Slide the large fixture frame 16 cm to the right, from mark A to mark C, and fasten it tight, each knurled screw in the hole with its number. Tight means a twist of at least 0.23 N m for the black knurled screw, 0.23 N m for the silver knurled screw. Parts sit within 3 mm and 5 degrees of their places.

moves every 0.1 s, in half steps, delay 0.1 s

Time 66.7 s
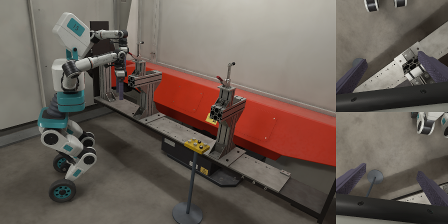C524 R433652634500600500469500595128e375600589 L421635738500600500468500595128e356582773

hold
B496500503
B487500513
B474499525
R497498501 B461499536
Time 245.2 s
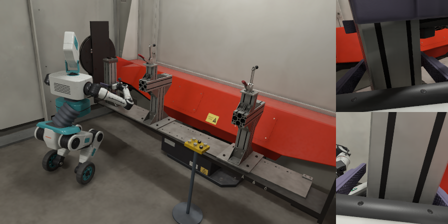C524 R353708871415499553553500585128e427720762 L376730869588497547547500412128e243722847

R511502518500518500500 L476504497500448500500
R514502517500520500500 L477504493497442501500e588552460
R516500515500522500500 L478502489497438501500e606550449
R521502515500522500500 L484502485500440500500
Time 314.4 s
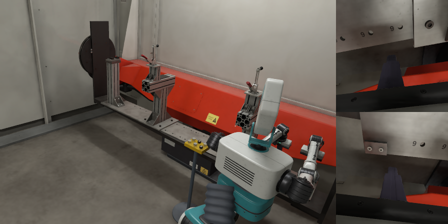C524 R758746602523594526426500567000e705706523 L720746633523594525426500567000e645720589

hold
hold
hold
hold
R501512511 L521512492
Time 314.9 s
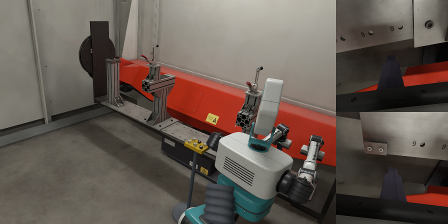C524 R758746601523594526426500567000e705707523 L720746633523594526426500567000e645720589

R501526523500498500500 L540526487500498500500
R506542523 L533542496
R508552515 L517552505
R506552508500500500500 L508552507
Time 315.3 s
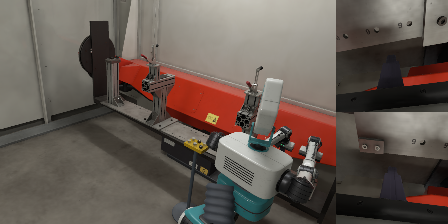C524 R759752605522594526425500566000e704703525 L726752632522594526425500566000e647717587

R503544503 L503546503
R500536500 L498536499
R497530497 L495528496
R494518492 L494520494
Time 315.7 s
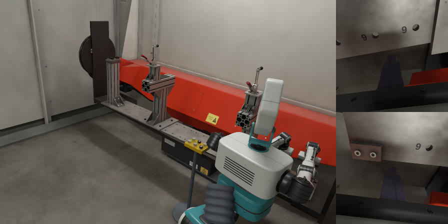C524 R759762606522594526425500566000e704704525 L727762632523594526425500566000e645720587

R495510490 L494510492
R494506492 L494504492
R494502494 L494502492
R490502491497500501500 L493502489497500501500
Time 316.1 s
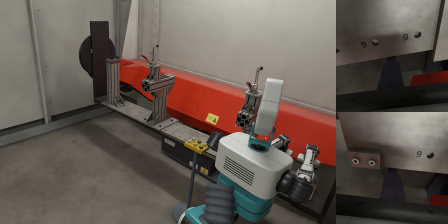C524 R758765604523594526425500566000e703710523 L725765631523594526425500566000e644724585

R490502491 L491502487
R494502494
L493504489497502503500
R494504494
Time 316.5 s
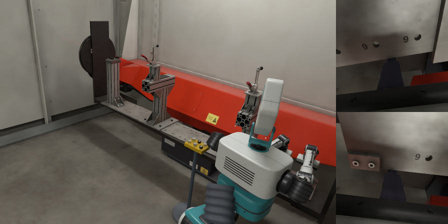C524 R757765603523594526425500566000e703712523 L725765630523594526425500566000e643725585

hold
R494504494497500503500
hold
hold
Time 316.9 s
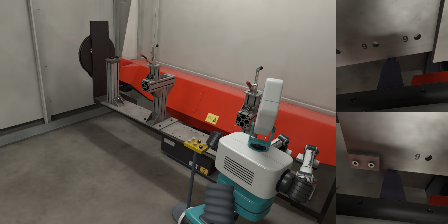C524 R757765603523594526425500566000e703712523 L725765630523594526425500567000e643725585

R490504491497500503500 L491504487496500505500
R489506488496500505500 L490506484
R486508485494500505500 L489508480494502505500
R483510482494502506500 L488508477494502506500
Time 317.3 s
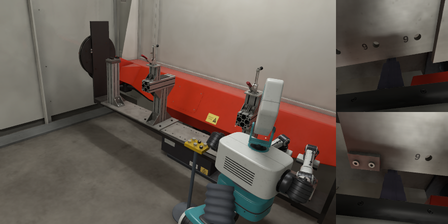C524 R757765603522594526425500566000e703712523 L725765630523594526425500566000e643724585

R481512481 L485508474
R479512479492500506500 L486510472492502506500
R479514479 L484510470
R478514476491500508500 L484510470
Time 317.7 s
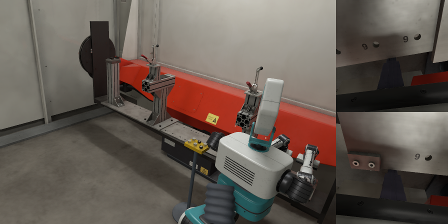C524 R757765603523594525425500566000e703712523 L725765630523594525425500566000e644724585

R478514476 L482510469
R476514476 L483510467
R477514474 L483512467
R477516474 L481512467
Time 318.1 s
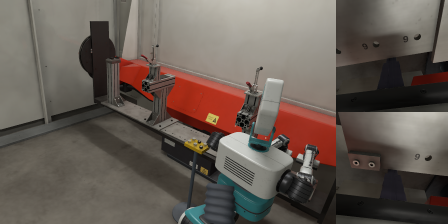C524 R757764602523594525425500566000e702713522 L724765629523594525425500566000e643725584

R475516471 L482512465
R475516471 L482512465
R475516471 L482512465
R475518471 L480514464
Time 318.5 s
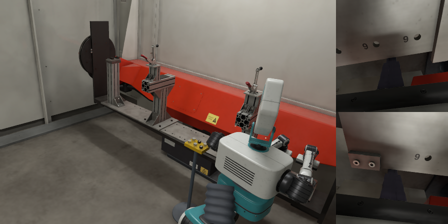C524 R756764601523594526425500566000e702716521 L724764628523594526425500566000e643726584

R475518471 L480514464
R476518470 L480514464
R476518470 L480514464
R476518470 L480514464
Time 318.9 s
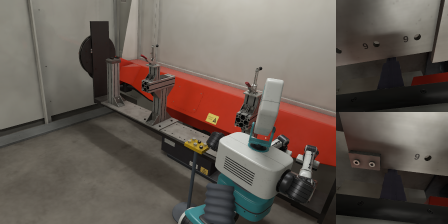C524 R755764600523594526425500566000e702718520 L723764627523594526425501566000e642727583

L482516465491502510500
R477520472
hold
hold
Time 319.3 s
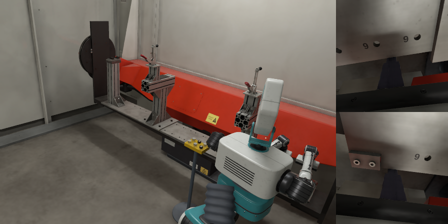C524 R754764599523594526425500566000e701719519 L722764626523594526425500566000e642728583

L486516471
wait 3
R480520475 L485516468
R479520473
R477520472 L483516466
R478520470 L482516463
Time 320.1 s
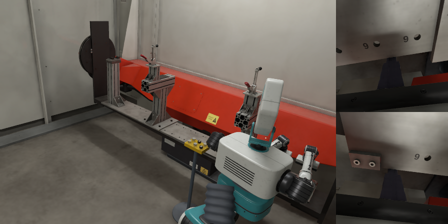C524 R754764599523594526425500566000e701720519 L722764626523594526425500566000e642728582

R477522468 L483516461
R477522466 L481518461
R475522465 L481518459
R475522465 L481518459
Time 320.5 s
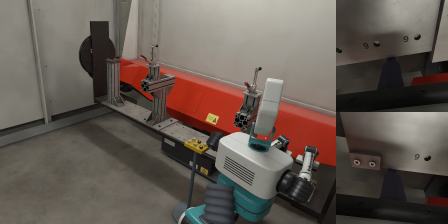C524 R753763598523594527425500566000e701722518 L721764625523594526425500566000e641729582

R474524463 L482518457
R476524463 L482520457
R476524463 L482520457
R478524464 L484520457
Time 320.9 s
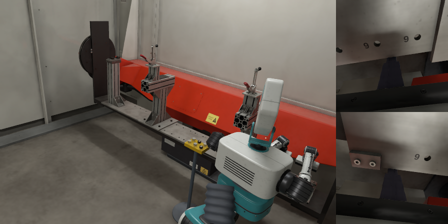C524 R752763597523593527425500566000e700724517 L721763624523594526425500566000e641730581

R478526462 L484520457e495508496
R478526464 L484520457e493508502
R478526464 Le494508500
L485522460
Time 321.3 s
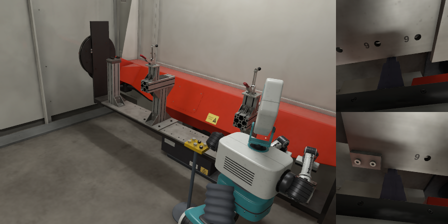C524 R751763595523593527425500566000e700725516 L720763623523594527425500566000e640731582

hold
hold
hold
R482528469 L488522463
R483528467486502510500 L488522463489502509500
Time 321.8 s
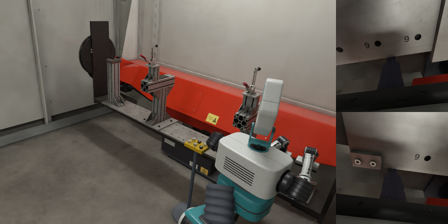C524 R751763594523594527425500566000e700726515 L719763622523594526425499566000e639731582

R483528467486502512500 L487522460486502510500
R482530465486502512500 L487524460
R480530464484500512500 L486524458484504510500
R480530462483500514500 L484524457484504512500
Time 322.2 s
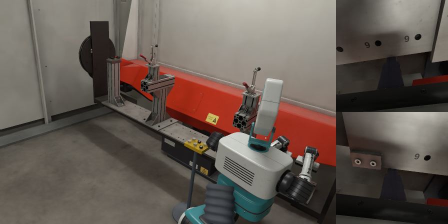C524 R750763594521594526425499566000e700725516 L719763621521594525425499566000e640730582

R481532461483502514500 L484526457484502512500
R481532461484502512500 L486526458486502512500
R481532461484502512500 L485526455486502510500
R480532458484502512500 L485526455486502510500
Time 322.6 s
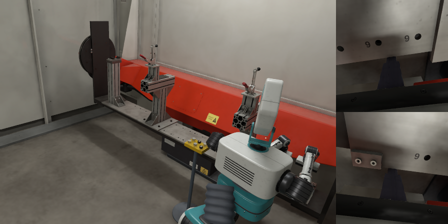C524 R750763593519595524425499566000e700724516 L718763620518596522425499566000e641729583

R480532458 L485526455
R480532458 L485526454487504509500
R480532458 L485526454
R481532459484500510500 L486526456
